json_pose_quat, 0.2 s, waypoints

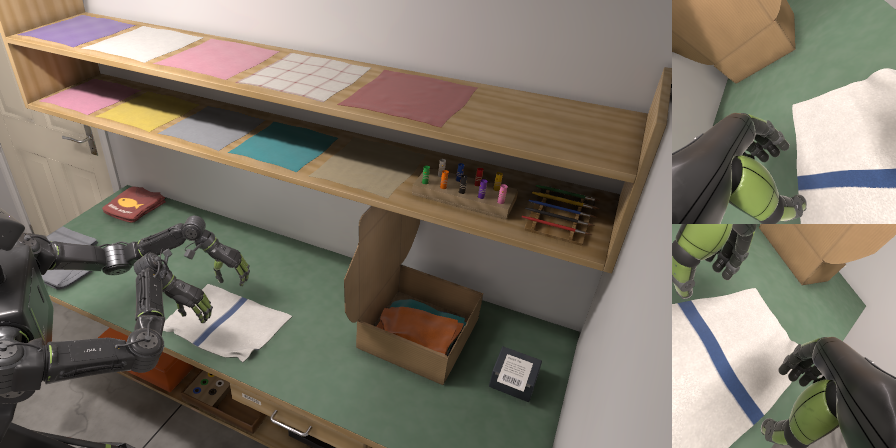R 485 87 115, 1 -2 -100, 91 -42 2, 55, tips 15 12 124, 21 82 125, 4 82 125, -13 82 122, -28 85 110. L 623 198 119, 2 -2 -100, -88 48 -2, 56, tips 15 -12 124, 21 -82 126, 4 -83 126, -13 -83 121, -28 -85 109. Base. Camera 457 -1285 1384, 28 77 -58, 94 -34 0
{"right": {"position": [0.485, 0.087, 0.115], "rotation": [0.012, 0.842, 0.539, -0.001], "gripper": 0.055, "thumb": [0.015, 0.012, 0.124], "index": [0.021, 0.082, 0.125], "middle": [0.004, 0.082, 0.125], "ring": [-0.013, 0.082, 0.122], "little": [-0.028, 0.085, 0.110]}, "left": {"position": [0.623, 0.198, 0.119], "rotation": [0.002, -0.512, 0.859, -0.013], "gripper": 0.056, "thumb": [0.015, -0.012, 0.124], "index": [0.021, -0.082, 0.126], "middle": [0.004, -0.083, 0.126], "ring": [-0.013, -0.083, 0.121], "little": [-0.028, -0.085, 0.109]}, "base": [0.000, 0.000, 0.000]}

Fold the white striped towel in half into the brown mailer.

{"right": {"position": [0.491, 0.088, 0.098], "ring": [-0.013, 0.083, 0.122]}, "left": {"position": [0.625, 0.195, 0.101], "index": [0.021, -0.083, 0.126]}}
